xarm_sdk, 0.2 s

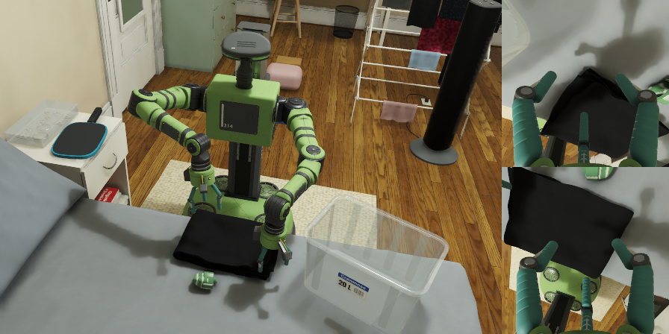R 523 -27 174, 20 17 -97, 77 -64 4, 89. L 634 221 81, 4 0 -100, 89 -46 3, 95. Camera 1692 281 1222, -80 -11 -58, -18 98 6
right.set_servo_cartesian([522.5, -27.4, 174.3, 177.5, -14.8, 50.8])
right.set_gripper_position(739)
left.set_servo_cartesian([634.2, 221.4, 81.3, 178.1, -1.1, 62.4])
left.set_gripper_position(788)

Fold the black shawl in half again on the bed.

right.set_servo_cartesian([522.6, -27.5, 174.3, 177.4, -14.8, 50.8])
left.set_servo_cartesian([632.1, 219.1, 82.3, 178.6, -1.0, 51.4])
left.set_gripper_position(768)
